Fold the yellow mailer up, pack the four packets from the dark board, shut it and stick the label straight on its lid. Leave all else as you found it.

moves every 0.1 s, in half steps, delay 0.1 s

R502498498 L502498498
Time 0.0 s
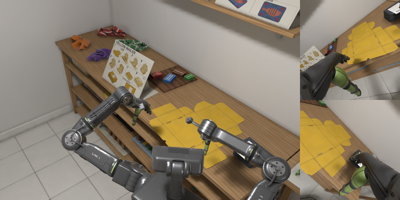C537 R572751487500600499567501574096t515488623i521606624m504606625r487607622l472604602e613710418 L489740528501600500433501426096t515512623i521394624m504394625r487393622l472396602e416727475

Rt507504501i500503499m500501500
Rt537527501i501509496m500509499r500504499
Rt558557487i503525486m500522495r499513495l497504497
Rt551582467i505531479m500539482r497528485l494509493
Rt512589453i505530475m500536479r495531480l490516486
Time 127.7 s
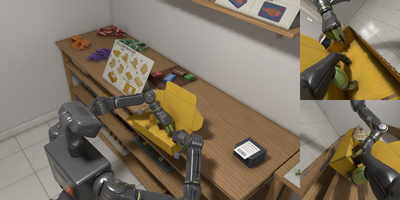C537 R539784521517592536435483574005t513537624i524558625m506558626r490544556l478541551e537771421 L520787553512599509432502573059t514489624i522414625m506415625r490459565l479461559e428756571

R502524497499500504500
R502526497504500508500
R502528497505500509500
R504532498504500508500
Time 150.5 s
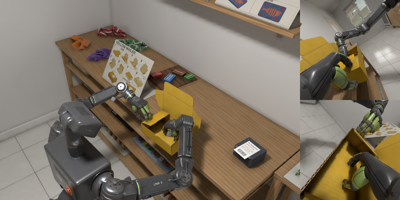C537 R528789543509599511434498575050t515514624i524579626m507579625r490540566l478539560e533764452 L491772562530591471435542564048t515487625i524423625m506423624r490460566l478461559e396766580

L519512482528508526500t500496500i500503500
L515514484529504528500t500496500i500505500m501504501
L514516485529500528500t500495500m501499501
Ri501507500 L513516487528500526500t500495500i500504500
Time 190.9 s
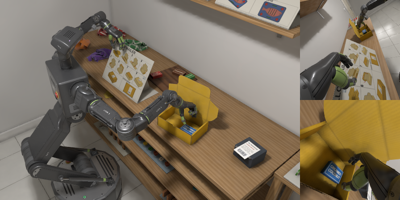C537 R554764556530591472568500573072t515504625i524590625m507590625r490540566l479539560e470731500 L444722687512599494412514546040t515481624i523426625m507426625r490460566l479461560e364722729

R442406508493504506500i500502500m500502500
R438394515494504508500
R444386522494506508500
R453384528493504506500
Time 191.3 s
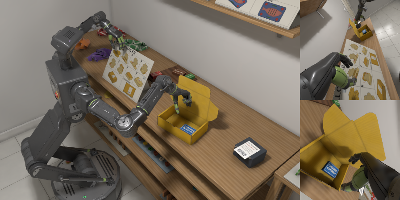C537 R543746558526591468570505572077t515501625i524593625m507593625r490540566l479539560e472728501 L444721686512599494412514546040t515481624i523426625m507426625r490460566l479461560e364722729

R466382537493504506500
R476380547e548446579
R489384558e541434587
R500390568500500500500e529424588
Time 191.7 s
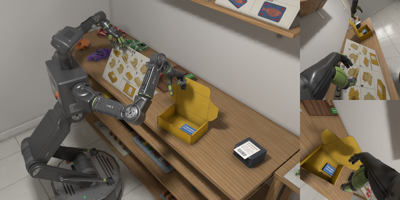C537 R536721565521591464571511569078t515500625i524593625m507593625r490540566l479539560e481720514 L445721687512599494412514546040t515481624i523426625m507426625r490460566l479461560e364722729

R509400578503498497500e518422584
R514408583506496492500
R511426580510494489500
R505446571512492489500
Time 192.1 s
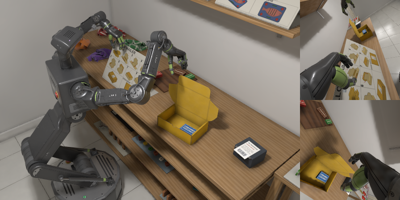C537 R538699582523591466571508570078t515500625i524593625m507593625r490540566l479539560e486704533 L444721687512599494412514546040t515481624i523426625m507426625r490460566l479461560e364722729

R502470541508494492500
R498490511
hold
R499498496
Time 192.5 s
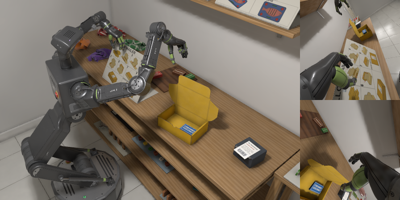C537 R539692592529592472568501573078t515500625i524593625m507593625r490540566l479539560e486699540 L444722687512599494412514546040t515481624i523426625m507426625r490460566l479461560e364722729

hold
hold
B500500506
B500499516
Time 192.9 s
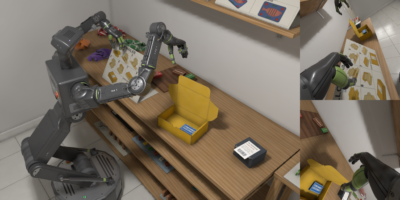C537 R539692592529592472568500573078t515500625i524593625m507593625r490540566l479539560e486700540 L444722687512599494412514546040t515481624i523426625m507426625r490460566l479461560e364722729

B501498529
B502498540
B502497549
B501497558
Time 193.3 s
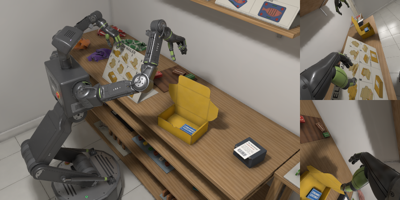C537 R540691604531592475562500578078t515500625i524593625m507593625r490540566l479539560e491700549 L438721691513599495409514539040t515481624i523426625m507426625r490460566l479461560e354722727

B502497566
B502496571
B502495575
B502496578
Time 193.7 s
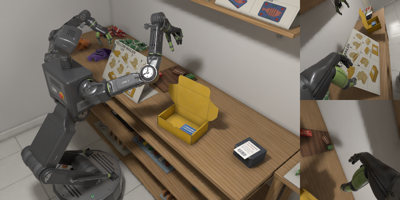C537 R537692635536592481546500589078t515500625i524593625m507593625r490540566l479539560e499700571 L420722700513599497403514521040t515481624i523426625m507426625r490460566l479461560e331722719

B503496578
B503496576
B502496573
B502496569
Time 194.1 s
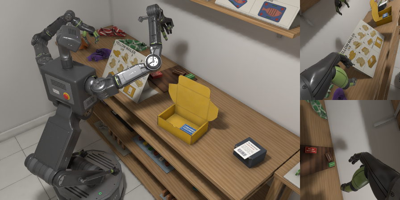C537 R525692670539592490524500597078t515500625i524593625m507593625r490540566l479539560e504700599 L397722707514599500401514498040t515481624i523426625m507426625r490460566l479461560e306722704

B502496562
B501497553
B501498543
B501498533
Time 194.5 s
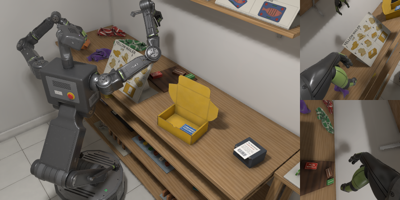C537 R509692698540591498504500600078t515500625i524593625m507593625r490540566l479539560e502699626 L375722707513599503403514478040t515481624i523426625m507426625r490460566l479461560e286722685

B501499522
B500500510
hold
hold
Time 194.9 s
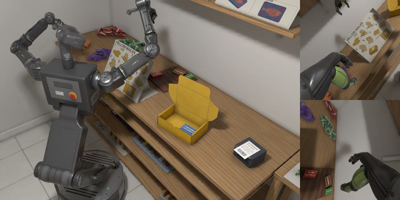C537 R504692705540591500498500600078t515500625i524593625m507593625r490540566l479539560e501699631 L370722707513599504405514472040t515481624i523426625m507426625r490460566l479461560e283722681

hold
hold
hold
R521518501518504508500
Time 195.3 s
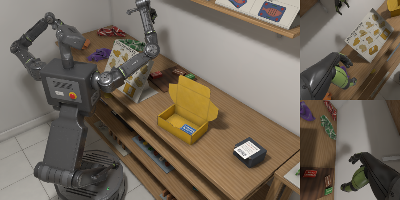C537 R504692704540592501498500600078t515500625i524593625m507593625r490540566l479539560e501700630 L370722707513599504405514472040t515481624i523426625m507426625r490460566l479461560e283722681

R546534501537510517500
R581528504542516520500
R604508508539520521500
R615500514531524523500
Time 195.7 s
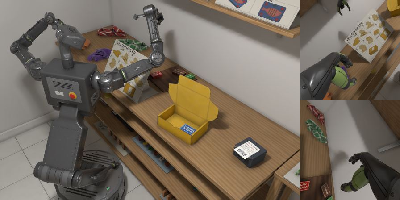C537 R516697706531593520508477597078t515500625i524593625m507593625r490540566l479539560e509709623 L370721707513599504405514473040t515481624i523426625m507426625r490460566l479461560e283722681

R614506519519526523500
R607528519510526522500
R598552516503526523500
R581578508497524521500
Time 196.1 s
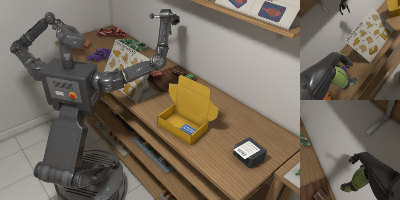C537 R540701711518595527531468590078t515500625i524593625m507593625r490540566l479539560e511713621 L370722707513599504405514472040t515481624i523426625m507426625r490460566l479461560e283722681

R561598503492520521500e504524498
R543612498491518520500
R528616496492516518500
R515620495490512517500
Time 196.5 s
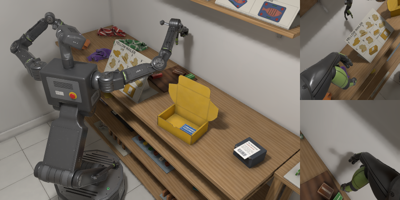C537 R552724711507598520549480585078t515500625i524593625m507593625r490540566l479539560e511718621 L370721707513599504405514472040t515481624i523426625m507426625r490460566l479461560e283722681

R509622493490510517500
R502622492491508516500
R499620490491506516500
R496608491492506514500
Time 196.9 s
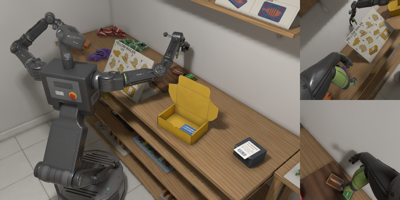C537 R554751710495599512556493582078t515500625i524593625m507593625r490540566l479539560e513729619 L370722707513599504405514472040t515481624i523426625m507426625r490460566l479461560e283722681

R493590491494504510500
R494552494497502505500
R497514498
Re502492501
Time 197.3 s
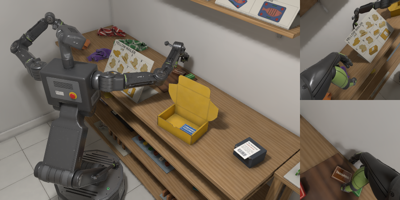C537 R553767708489599509559500581078t515500625i524593625m507593625r490540566l479539560e513737617 L370721707513599504405514472040t515481624i523426625m507426625r490460566l479461560e283722681

R497496498
hold
R498502499t500501500i500499500m500499500
R501526503
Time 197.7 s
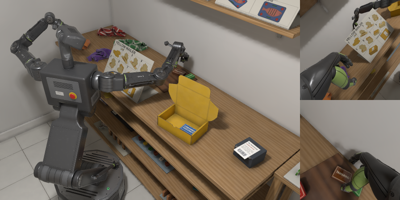C537 R553767708489599509559499581078t515500625i524593625m507593625r490540566l479539560e513736617 L370721707513599504405514472040t515481624i523426625m507426625r490460566l479461560e283722681

R501554505
R501566505
R501564503
R498550499500500500500t500505500i500497500m500497500r500500499l500500499
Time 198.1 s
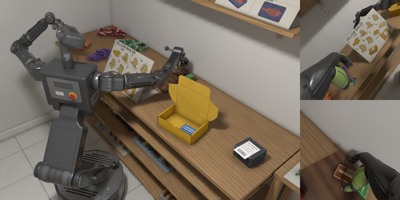C537 R554779709489599508559500581076t515501625i524592625m507592625r490540566l479539560e512740617 L370721707513599504405514472040t515481624i523426625m507426625r490460566l479461560e283722681

R498534499t500503500i500498500m500498500r500501500
R498516499t500506500i500496500m500497500r500500499
Rt500499500i500499500m500499500r500500501
Rt500499500l501500500
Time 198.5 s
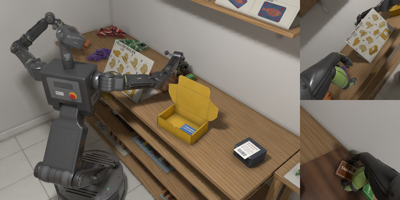C537 R553786709489599508559500581069t515506625i524589625m507590625r490540565l478539559e512743617 L370721707513599504405514473040t515481624i523426625m507426625r490460566l479461560e283722681

Rt500505500i500494500m500494500
Rt500511500i500488500m500488500
Rt500511500i500488500m500488500
Rt500510500i500495500m500495500
Rt500499500i500499500
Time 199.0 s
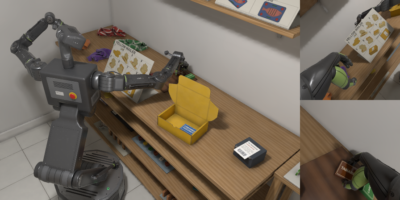C537 R554786709489599508559500581053t515512625i524580625m507580625r490540566l479539559e512743617 L370721707513599504405514472040t515481624i523426625m507426625r490460566l479461560e283722681

Rt500506499i500497499m500497499r500500499
Rt501512498i499493499m500493498r500500497l500500498
Rt501518498i499492499m499492498
Rr500500497l501500497
Rt501518497i499490499m500491498r500500497
Rm500490498r500500497l501501497
Rr500500497
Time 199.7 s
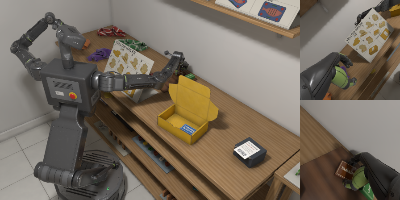C537 R554786709489599508559500581050t515514624i523579625m506579625r490540562l480539556e512743617 L370721707513599504405514472040t515481624i523426625m507426625r490460566l479461560e283722681

Rr500500497l500500498
R498494499t501518498l500500498
R499484497r500501497l500500498
R497470498
R497444498
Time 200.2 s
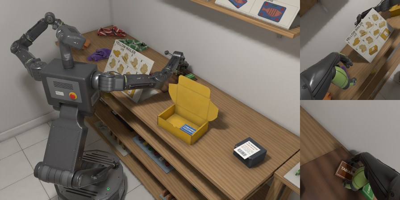C537 R554784709489599508559500581050t515513624i523578625m506578625r491540558l479540553e512742617 L370722707513599504405514472040t515481624i523426625m507426625r490460566l479461560e283722681

R499422497m500492498r499501499l500501499
R501408498
R499402497
R499390495501500498500r500501499l500501499
